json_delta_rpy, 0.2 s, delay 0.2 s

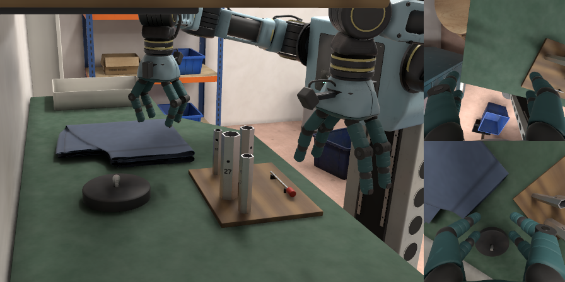R 554 -114 132, 0 -1 -100, -53 85 0, 47, tips 19 -30 131, 19 34 131, -19 34 131, -19 -34 131. L 486 334 165, 0 0 -100, 0 -100 0, 112, tips 19 66 131, 19 -66 131, -19 -66 131, -19 66 131. Camera 1014 790 436, -52 -79 -33, -84 54 3

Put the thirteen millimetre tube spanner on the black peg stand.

{"right": {"position": {"x": -2.2, "y": 2.4, "z": -3.1}, "rotation": {"roll": -0.5, "pitch": 0.3, "yaw": 8.4}, "grip": 0.26, "thumb": {"thumb_x": 0.0, "thumb_y": 2.5, "thumb_z": -1.0}, "index": {"index_x": 0.0, "index_y": -6.7, "index_z": -0.9}, "middle": {"middle_x": 0.0, "middle_y": -6.7, "middle_z": -0.9}, "ring": {"ring_x": 0.0, "ring_y": 6.7, "ring_z": -0.9}}}
